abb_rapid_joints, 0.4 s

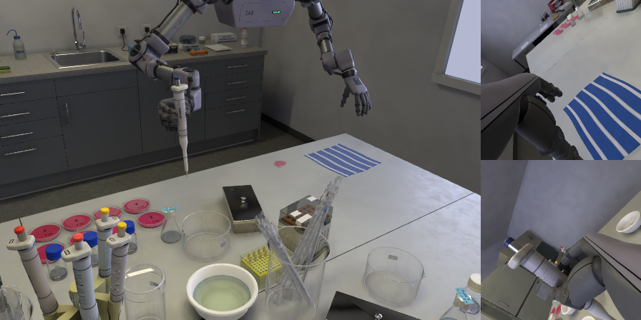R joints -12 44 111 131 52 2, 518 -512 394, 100 0 7, 0 -100 0, 18, tips 15 29 124, 22 63 125, 5 62 125, -12 62 122, -31 59 110. L joints -53 43 128 0 -38 43, 249 375 203, 0 0 -100, -100 0 0, 96, tips 15 12 123, 26 -105 124, 5 -106 125, -16 -106 122, -40 -102 103. Torso joints 741. Base. Camera 1561 -895 802, -78 43 -44, 47 88 4
T_ROB_R: MoveAbsJ [-12.4,44.5,110.8,131.1,51.5,1.6], vmax, fine, tool0;
T_ROB_R: g_MoveTo 18.3;
T_ROB_R: Set_thumb [14.9,29.3,124.2];
T_ROB_R: Set_index [21.9,62.8,125.3];
T_ROB_R: Set_middle [5.0,62.4,125.2];
T_ROB_R: Set_ring [-12.1,62.0,122.0];
T_ROB_R: Set_little [-30.6,59.2,109.7];
T_ROB_L: MoveAbsJ [-53.3,43.1,128.3,-0.2,-38.0,43.3], vmax, fine, tool0;
T_ROB_L: g_MoveTo 96.0;
T_ROB_L: Set_thumb [15.0,12.0,123.1];
T_ROB_L: Set_index [25.9,-105.4,124.4];
T_ROB_L: Set_middle [5.0,-106.2,125.3];
T_ROB_L: Set_ring [-16.1,-106.3,121.7];
T_ROB_L: Set_little [-39.7,-102.0,103.2];
Set_torso [740.6];
Set_base [0.0,0.0,0.0];

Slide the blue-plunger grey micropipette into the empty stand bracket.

T_ROB_R: g_MoveTo 3.6;
T_ROB_R: Set_thumb [18.2,61.0,111.4];
T_ROB_R: Set_index [20.9,45.8,119.1];
T_ROB_R: Set_middle [5.0,54.3,122.1];
T_ROB_R: Set_ring [-12.1,57.2,120.4];
T_ROB_R: Set_little [-31.1,59.5,109.7];
T_ROB_L: MoveAbsJ [-53.3,43.0,128.3,-0.2,-38.1,43.2], vmax, fine, tool0;
Set_base [44.8,-91.1,0.6];
